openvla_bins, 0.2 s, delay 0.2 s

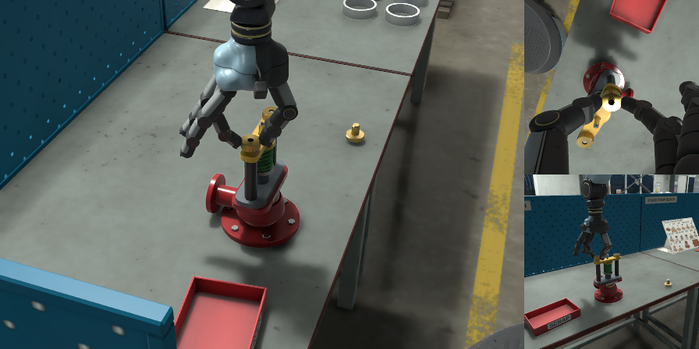R -19 -64 1153, -2 79 61, -99 5 -10, 26, tips 0 -26 176, 30 103 172, 0 23 178, -30 102 174. Camera 881, 1 -79 -61

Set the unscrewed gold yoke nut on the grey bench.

128 114 123 128 129 129 19 128 128 128 128 128 128 128 128 128 128 128 128
